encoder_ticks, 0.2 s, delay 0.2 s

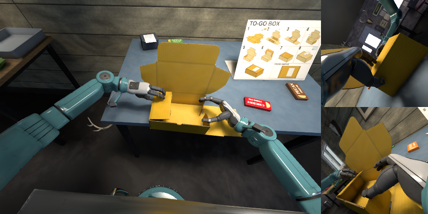R joints 7 35 -14 96 127 -37 -14, 469 -155 886, 1 99 -12, 99 1 12, 82, tips 15 -1 124, 21 96 126, 4 96 126. L joints 52 30 -50 74 125 -59 -102, 526 49 880, 21 -64 -74, 22 77 -60, 56, tips 15 -12 125, 21 -83 126, 5 -83 125. Torso joints 279. Base. Head 4 54. Camera 151 6 1325, 59 4 -81, 7 -100 0
2133,2450,1883,3143,3489,1621,1883,82,15,-1,124,21,96,126,4,96,126,2637,2392,1474,2889,3472,1381,889,56,15,-12,125,21,-83,126,5,-83,125,279,0,0,2048,2094,2662

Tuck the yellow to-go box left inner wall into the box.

2130,2436,1887,3128,3492,1608,1862,82,4,-2,122,21,96,126,3,95,125,2710,2460,1325,3067,3241,1574,1110,56,15,-11,125,22,-82,126,4,-82,125,279,0,0,2048,2095,2662
